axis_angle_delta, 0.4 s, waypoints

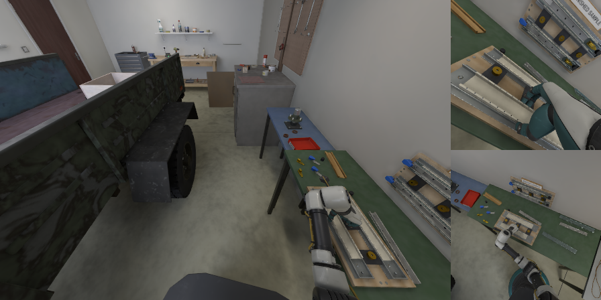R 477 -399 45, 1 0 -100, 18 -98 0, 39, tips 15 19 125, 24 73 125, 6 73 125, -10 43 56, -22 42 51. Base. Camera 75 14 698, 75 16 -64, 20 -98 0

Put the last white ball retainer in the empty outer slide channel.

position: 0.0 0.1 -0.2; rotation: 0.96 0.06 0.28 0.4; gripper: 5.4; thumb: 0.0 -0.5 -0.1; index: 0.0 0.6 0.0; middle: 0.0 0.9 0.0; ring: 0.0 -0.3 0.5; little: 0.0 -0.2 0.5
base: 0.0 0.0 0.0
